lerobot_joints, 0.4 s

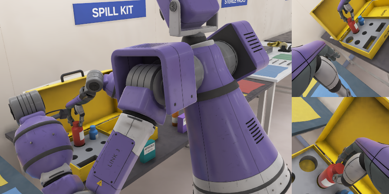R joints 74 2 -55 74 24 -74 35, 592 80 146, 0 1 -100, 95 31 1, 23, tips 16 28 124, 24 66 125, 6 66 125, -10 43 56. L joints 13 41 33 130 66 -97 -12, 356 340 213, 0 0 -100, -91 42 0, 96, tips 15 12 123, 21 -106 124, 4 -106 125, -13 -107 122. Torso joints 482. Base. Camera -368 647 649, 65 -68 -35, -73 -68 -4
{"right_j1.pos": 73.8, "right_j2.pos": 2.4, "right_j3.pos": -54.7, "right_j4.pos": 73.6, "right_j5.pos": 23.8, "right_j6.pos": -74.4, "right_j7.pos": 35.0, "right_grip.pos": 23, "right_thumb_x.pos": 16.2, "right_thumb_y.pos": 28.1, "right_thumb_z.pos": 124.2, "right_index_x.pos": 23.6, "right_index_y.pos": 65.7, "right_index_z.pos": 125.3, "right_middle_x.pos": 6.5, "right_middle_y.pos": 65.6, "right_middle_z.pos": 124.8, "right_ring_x.pos": -10.1, "right_ring_y.pos": 43.4, "right_ring_z.pos": 55.8, "left_j1.pos": 12.8, "left_j2.pos": 40.5, "left_j3.pos": 32.6, "left_j4.pos": 130.3, "left_j5.pos": 65.8, "left_j6.pos": -97.0, "left_j7.pos": -11.9, "left_grip.pos": 100, "left_thumb_x.pos": 15.0, "left_thumb_y.pos": 12.0, "left_thumb_z.pos": 123.1, "left_index_x.pos": 21.1, "left_index_y.pos": -105.7, "left_index_z.pos": 124.2, "left_middle_x.pos": 4.0, "left_middle_y.pos": -106.2, "left_middle_z.pos": 125.3, "left_ring_x.pos": -12.6, "left_ring_y.pos": -106.9, "left_ring_z.pos": 121.5, "t1.pos": 481.9, "forward.pos": 0.0, "left.pos": 0.0, "turn_left.pos": 0.0}

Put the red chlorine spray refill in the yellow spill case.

{"right_j1.pos": 73.3, "right_j2.pos": 2.5, "right_j3.pos": -54.8, "right_j4.pos": 73.7, "right_j5.pos": 23.6, "right_j6.pos": -74.1, "right_j7.pos": 35.1, "right_grip.pos": 8, "right_thumb_x.pos": 18.2, "right_thumb_y.pos": 42.1, "right_thumb_z.pos": 120.2, "right_index_x.pos": 22.8, "right_index_y.pos": 57.9, "right_index_z.pos": 123.2, "right_middle_x.pos": 6.3, "right_middle_y.pos": 59.1, "right_middle_z.pos": 122.3, "right_ring_x.pos": -10.1, "right_ring_y.pos": 43.5, "right_ring_z.pos": 55.9, "left_j1.pos": 12.8, "left_j2.pos": 40.5, "left_j3.pos": 32.6, "left_j4.pos": 130.3, "left_j5.pos": 65.8, "left_j6.pos": -97.0, "left_j7.pos": -11.9, "left_grip.pos": 100, "left_thumb_x.pos": 15.0, "left_thumb_y.pos": 12.0, "left_thumb_z.pos": 123.1, "left_index_x.pos": 21.1, "left_index_y.pos": -105.7, "left_index_z.pos": 124.2, "left_middle_x.pos": 4.0, "left_middle_y.pos": -106.2, "left_middle_z.pos": 125.3, "left_ring_x.pos": -12.6, "left_ring_y.pos": -106.9, "left_ring_z.pos": 121.5, "t1.pos": 482.0, "forward.pos": 0.0, "left.pos": 0.0, "turn_left.pos": 0.0}
